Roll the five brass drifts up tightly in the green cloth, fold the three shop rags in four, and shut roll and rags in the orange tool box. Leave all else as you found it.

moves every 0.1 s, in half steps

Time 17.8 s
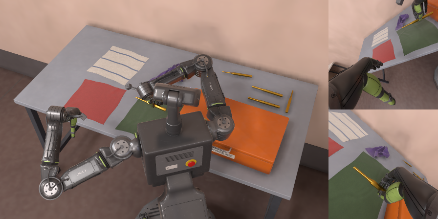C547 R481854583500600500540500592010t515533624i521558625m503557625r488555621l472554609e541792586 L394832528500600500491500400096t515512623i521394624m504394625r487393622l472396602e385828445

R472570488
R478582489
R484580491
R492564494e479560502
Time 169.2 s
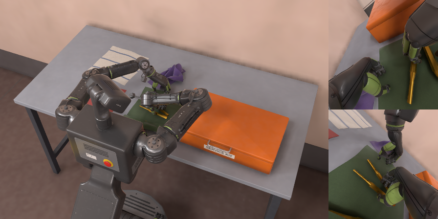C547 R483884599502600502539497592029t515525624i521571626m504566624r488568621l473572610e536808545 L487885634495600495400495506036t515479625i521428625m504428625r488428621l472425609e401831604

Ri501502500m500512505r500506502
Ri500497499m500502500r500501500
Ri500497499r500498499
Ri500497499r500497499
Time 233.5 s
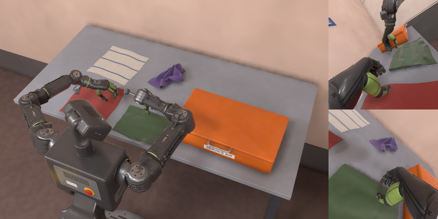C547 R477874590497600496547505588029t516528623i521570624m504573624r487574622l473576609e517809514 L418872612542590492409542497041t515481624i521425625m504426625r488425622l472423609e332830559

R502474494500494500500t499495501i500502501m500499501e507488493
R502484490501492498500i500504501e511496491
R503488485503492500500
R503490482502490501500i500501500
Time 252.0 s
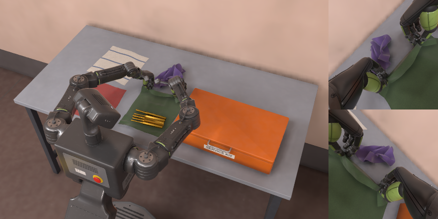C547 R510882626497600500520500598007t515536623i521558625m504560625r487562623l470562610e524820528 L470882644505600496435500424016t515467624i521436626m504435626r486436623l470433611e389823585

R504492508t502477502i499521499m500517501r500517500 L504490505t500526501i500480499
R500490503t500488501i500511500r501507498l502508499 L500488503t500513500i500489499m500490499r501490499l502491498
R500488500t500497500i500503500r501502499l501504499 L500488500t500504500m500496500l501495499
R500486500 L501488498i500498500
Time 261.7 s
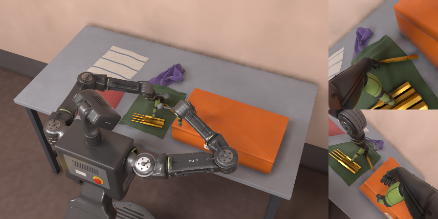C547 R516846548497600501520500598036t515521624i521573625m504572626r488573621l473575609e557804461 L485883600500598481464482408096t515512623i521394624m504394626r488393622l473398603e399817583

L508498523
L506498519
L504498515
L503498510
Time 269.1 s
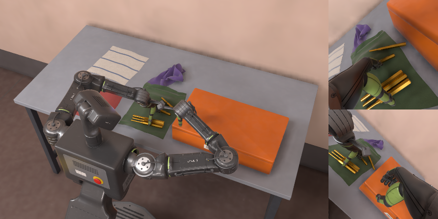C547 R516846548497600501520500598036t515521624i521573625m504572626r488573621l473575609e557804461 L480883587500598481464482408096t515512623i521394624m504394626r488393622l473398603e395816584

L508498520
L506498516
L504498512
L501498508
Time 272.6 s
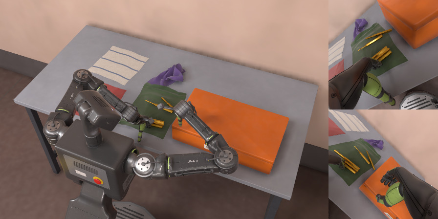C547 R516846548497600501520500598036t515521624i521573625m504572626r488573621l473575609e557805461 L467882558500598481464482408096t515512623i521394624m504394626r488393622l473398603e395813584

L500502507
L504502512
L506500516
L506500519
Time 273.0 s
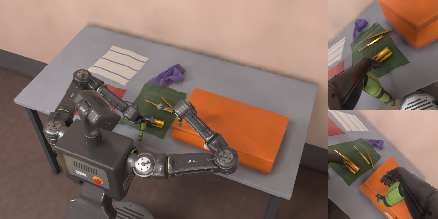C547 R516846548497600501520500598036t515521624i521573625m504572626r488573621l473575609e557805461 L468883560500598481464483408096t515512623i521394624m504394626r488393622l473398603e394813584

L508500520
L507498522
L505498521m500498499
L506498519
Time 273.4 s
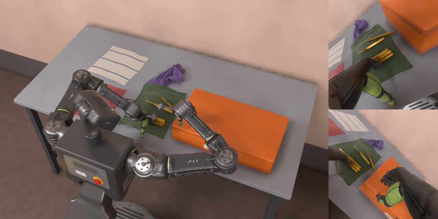C547 R516846548497600501520500598036t515521624i521573625m504572626r488573621l473575609e557805461 L470883565500598481464483408096t515512623i521394624m504395626r488393622l473398603e394814584

L506500516m500497499
L505498511
L503498507
Lm500498500
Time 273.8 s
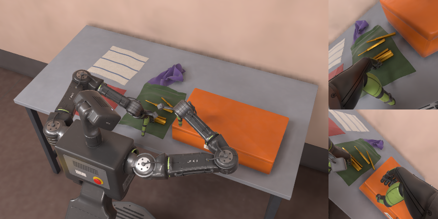C547 R516846548497600501520500598036t515521624i521573625m504572626r488573621l473575609e557805461 L472883568500598481464483408096t515512623i521394624m504394625r488393622l473397603e394814584

hold
Lm500498500
hold
hold
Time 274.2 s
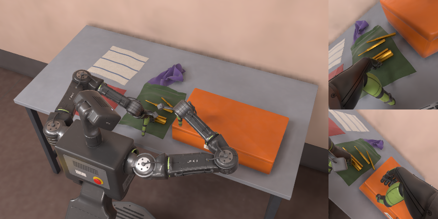C547 R516846548497600501520500598036t515521624i521573625m504572626r488573621l473575609e557805461 L472883568500598481464483408096t515512623i521394624m504393625r488393622l473397603e394814584

hold
L497498500
hold
hold
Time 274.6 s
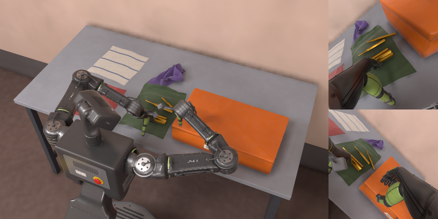C547 R516846548497600501520500598036t515521624i521573625m504572626r488573621l473575609e557805461 L472883568500598481464483408096t515512623i521394624m504392625r488393622l473397603e394814584

Lm501500500
Lm500501500
hold
hold
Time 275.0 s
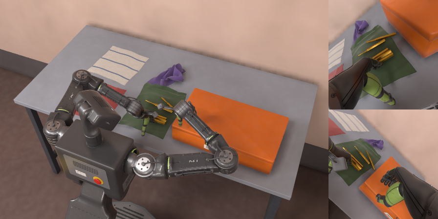C547 R516846548497600501520500598036t515521624i521573625m504572626r488573621l473575609e557805461 L472883568500598481464483408096t515512623i521394624m504393625r488393622l473397603e394814584

L497488493
L498476489
L500472490500510500500
L502478494500520500500
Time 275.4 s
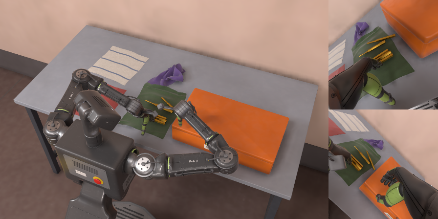C547 R516846548497600501520500598036t515521624i521573625m504572626r488573621l473575609e557805461 L472879567499598481462482409096t515512623i521394624m504393625r488393622l473397603e393812584

L504482501500528500500e486484502
L505486503500534500500e490486500
L505488506501534498500
L507492507501534498500
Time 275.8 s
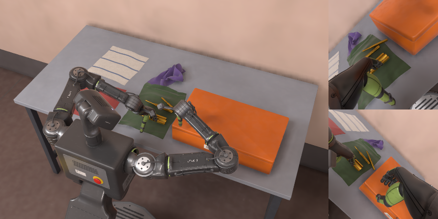C547 R516846548497600501520500598036t515521624i521573625m504572626r488573621l473575609e557804461 L473876568495598482442483421096t515512623i521394624m504393625r488393622l473397603e390810585

L508490510500534500500
L508492510498534499500
L508492513498534499500
L508494513500534500500
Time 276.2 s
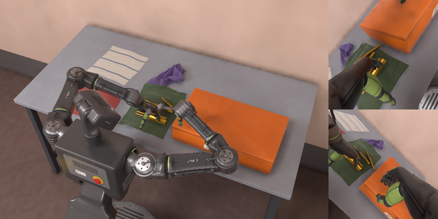C547 R516846548497600501520500598036t515521624i521573625m504572626r488573621l473575609e557804461 L475875570491598484423482438096t515512623i521394624m504393625r488393622l473397603e388810585

L508496513501534498500
L509496511501534498500
L509496511500534500500e500500500
L509498511500534500500e503500500
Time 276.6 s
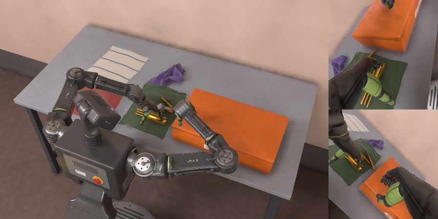C547 R516846548497600501520500598036t515521624i521573625m504572626r488573621l473575609e557804461 L477874573487598487410482460096t515512623i521394624m504393625r488393622l473397603e387811585

L510498514501534498500
L511498515498534499500
L513500516498534499500
L515502518501534498500
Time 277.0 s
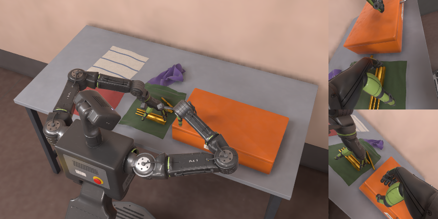C547 R516846548497600501520500598036t515521624i521573625m504572626r488573621l473575609e557804461 L480875577484598490403483484096t515512623i521394624m504393625r488393622l473397603e389814585

L515502518501536498500
L513502516500534500500
L511504515500534500500
L511506515501534498500
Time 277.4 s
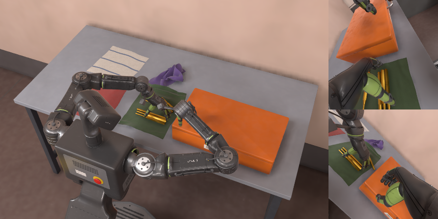C547 R516846548497600501520500598036t515521624i521573625m504572626r488573621l473575609e557804461 L484876581482598494402483510096t515512623i521394624m504393625r488393622l473397603e394818584

L508506510501534498500
L505508506500532500500
L503512502500524500500e519508494
L503516500500514500500
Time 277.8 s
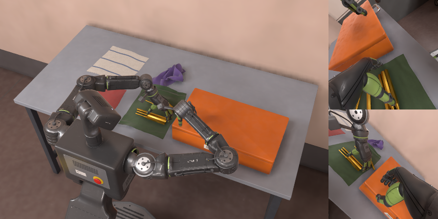C547 R516846548497600501520500598036t515521624i521573625m504572626r488573621l473575609e557804461 L485878583482598498407483531096t515512623i521394624m504393625r488393622l473397603e399822583

L500518500503506500500
L497520498
L497510498500500500500
L498502499
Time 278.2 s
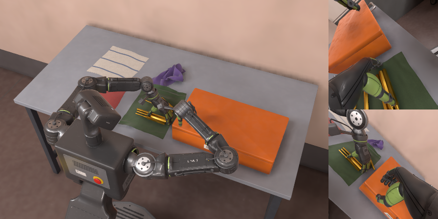C547 R516846548497600501520500598036t515521624i521573625m504572626r488573621l473575609e557804461 L486882583481598500408482534096t515512623i521394624m504393625r488393622l473397603e399824583

hold
hold
L496500499
L492502501
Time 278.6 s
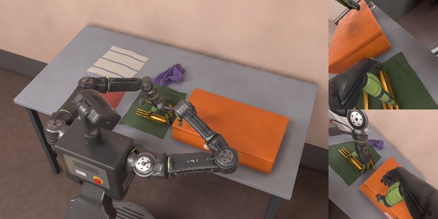C547 R516846548497600501520500598036t515521624i521573625m504572626r488573621l473575609e557804461 L486882583481598499408483534096t515512623i521394624m504393625r488393622l473397603e400824583

L488502504
L487500505
L485498504
L483498503
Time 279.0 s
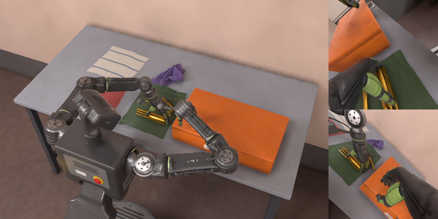C547 R516846548497600501520500598036t515521624i521573625m504572626r488573621l473575609e557804461 L483883584481598499408483534096t515512623i521394624m504393625r488393622l473397603e397824583

L484498506
L484498506
L484498506
L485498504m500501500
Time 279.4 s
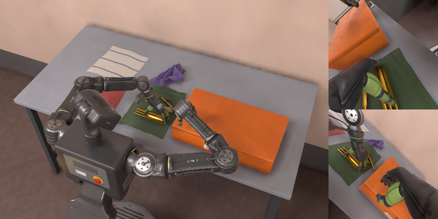C547 R516846548496600501520500598036t515521624i521573625m504572626r488573621l473575609e557804461 L480883585481598499408483534096t515512623i521393624m504393625r488392621l473397603e394824584

L488498504i500501500
L490498503r500501500
Lm500501501
Li501501501r500502500
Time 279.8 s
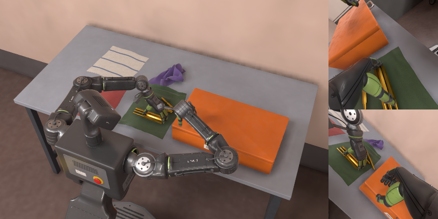C547 R516846548497600501520500598036t515521624i521573625m504572626r488573621l473575609e557804461 L479883586481598499408483534096t515512623i521394624m504393625r488392621l473397603e393825584

Lm500502501
Lm500502500
Li499500500r499501501
Li499500500
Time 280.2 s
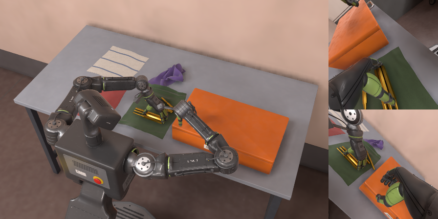C547 R516846548497600501520500598036t515521624i521573625m504572626r488573621l473575609e557804461 L479883586481598499408483534096t515512623i521394624m504394625r487393621l472397603e393825584

hold
hold
Lr500501500
R496498499 L498494499t500494502i500506502l500506503
R490498503 L500484497t500488502i500512502m500499500r501500500l500510505
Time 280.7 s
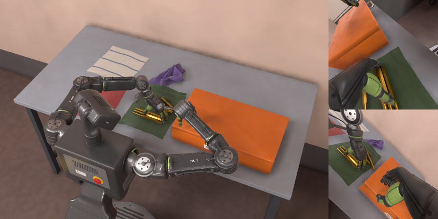C547 R516846548496600501520500598036t515521624i521573625m504572626r488573621l473575609e557804461 L479883586481598499408483534096t515511623i521395624m504394625r487393622l473398604e393824584

R484498506 L500472497501498498500t500489501i500503501l500510505
R476498510 L496468499500488497500t500489500i500495499l500512503
R468500514 L488468499500478497500t500491499l500511502
R464502516 L476472500501470496500t500490500l500513500e458476507
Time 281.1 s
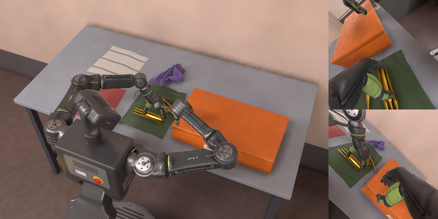C547 R512846550497600501520500598036t515521624i521573625m504572626r488573621l473575609e557803466 L478877585483598498405484526087t515496625i521396625m504393625r488393622l473415609e390821585

R463502518 L463478501499466494500t500487500l500510500e441474507
R461504517 L453482501499464494500t500486500l500504500
R461506517 L448486500499464494500t500491499i500505501m500504500r500501500l499480496
R462508515 L448486500499466494500t500494500i500505501m500506500r500506500l499491500
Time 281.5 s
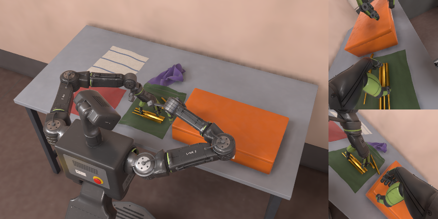C547 R504847554497600501520500598036t515521624i521573625m504572626r488573621l473575609e555800476 L470873586488599494401488500071t515482624i521398625m504394625r488393622l472418609e377816586

R464510516 L450490499499466494500i500510500m500512500r500512500l500505500
R467510516 L453494497501466496500m500512500r500511500
R467512516 L458498497501466496500i500504498m500512500r500511500l501506500
R464516516e486494544 L459500496502466497500i500507499m500512500r500512500l500504500
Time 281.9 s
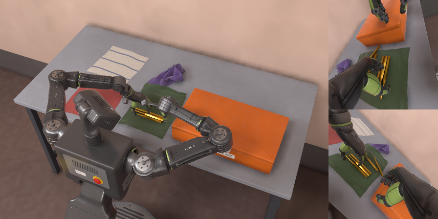C547 R498850558497600501520500598036t515521624i521573625m504572626r488573621l473575609e553799485 L461872585493599492403492478057t515479625i521408626m504407625r488405622l472422609e364814585

R464520516e483492545 L460502494502466497500i500511500m500512500r500511500
R464522516 L460502494503464495500t500504500i500512500m500512500r500512500
R466526517 L460502494503464495500i500512500m500511500r500512500
R470530515 L464504492502466497500i500505500m500505500r500505500
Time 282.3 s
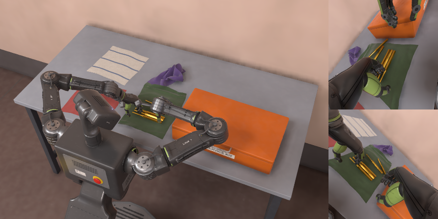C547 R490855562497600500520500598036t515521624i521573625m504572626r488573621l473575609e549799494 L452873584500600494413496450044t515482625i521422625m504423626r488422622l472425609e355815582

R474532513 L470506494504466498500i500505500m500504500r500505500e479502495
R480534508 L476506496504468498500t500491498i500504499m500502499e492502497
R487536505 L483506496502470497500t501481496i500509498m500505498
R492542504 L489510495502480497500t500496500i500503500m500502500
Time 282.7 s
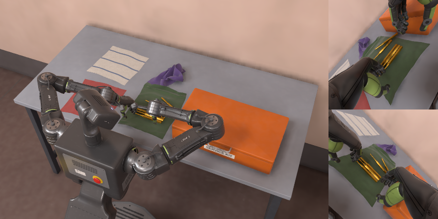C547 R485863565497600501520500598036t515521624i521573625m504572626r488573621l473575609e547802501 L447874584503600496428500431031t515475623i521429625m504428625r488427622l472425609e352816581

R494546501 L491514496501488498500t500492499i500505500m500503500
R494550501 L492518497500492500500t499509502i500496501m500498501
R497554500 L495522497500494500500
R498550499e500528507 L497522498502494501500
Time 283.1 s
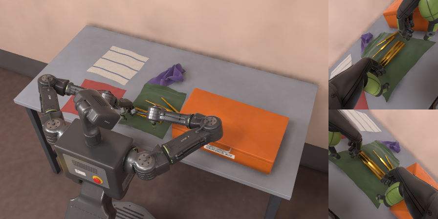C547 R484873565497600500520500598036t515521624i521573625m504572626r488573621l473575609e546809504 L445878583505600497433501426029t515474624i521430625m504429625r488427622l472425609e351819581

R498542499e497522508 L497518498
R498534499e498522506 L498514496500496500500
R498522499e499512504 L500508497
R500510497e503506500 L500504497
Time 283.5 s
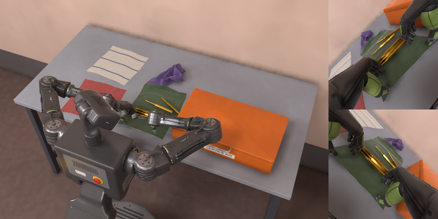C547 R484883565497600500520500598036t515521624i521573625m504572626r488573621l473575609e546813505 L445882583504600497435501424036t515479624i521427625m504428625r488427622l472425609e352822581

L500500500
hold
R498498499
hold
hold
